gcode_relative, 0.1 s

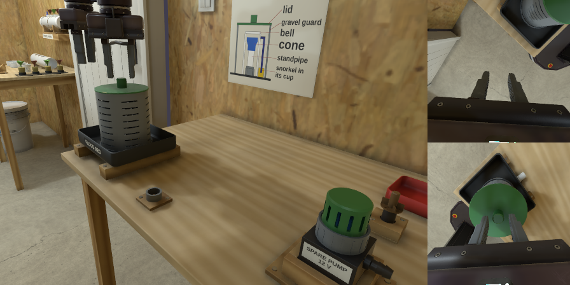R 496 93 207, 0 0 -100, 77 -64 0, 36. L 516 290 221, 0 0 -100, -87 -50 0, 34. Camera 137 -484 301, 72 59 -37, 64 -76 3

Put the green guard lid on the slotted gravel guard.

T1 G91 G1 X4.0 Y-8.1 Z14.5
